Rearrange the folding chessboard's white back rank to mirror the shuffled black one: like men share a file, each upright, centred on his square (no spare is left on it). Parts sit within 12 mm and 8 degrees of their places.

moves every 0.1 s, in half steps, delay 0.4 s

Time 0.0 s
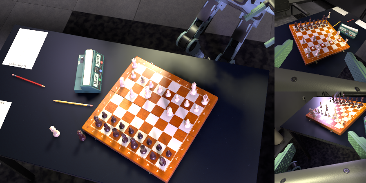C562 R483741513525538411404499473110e464784605 L577721412415541469466501594110e674754411

hold
B501498500
B504493500
B508486500
B511479500
B514473500
B516469500
B518467500
B518466500
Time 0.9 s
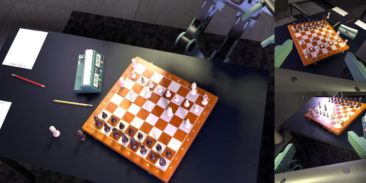C562 R479741513524538411404499473110e460784605 L573721413415541469466501594110e671754411

B517467500
B516470500
B514474500
B511479500
B508485500
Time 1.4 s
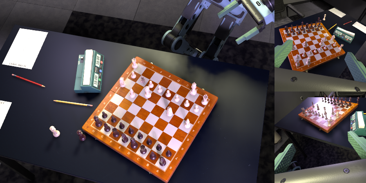C562 R459742518525538411404499473110e442784610 L553721418415541469466501594110e653754416

B505492500
hold
hold
hold
hold
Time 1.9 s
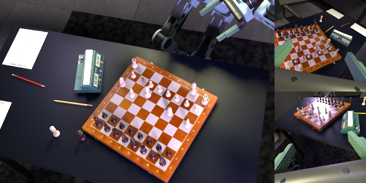C562 R446742522525538411404499473110e428784614 L540721421415542469466501594110e638754420

hold
hold
hold
L498516490
L497536475
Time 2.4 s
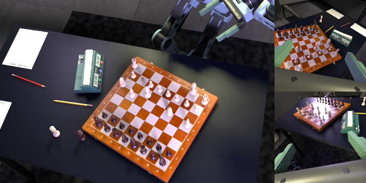C562 R447741522525538411404499473110e427784614 L541721421415541469466501594110e638754420

L496560461
L496576450501500497495
L496586446502498495500
L496592444505494490485
L496594444509492484500
L496594444511490479486
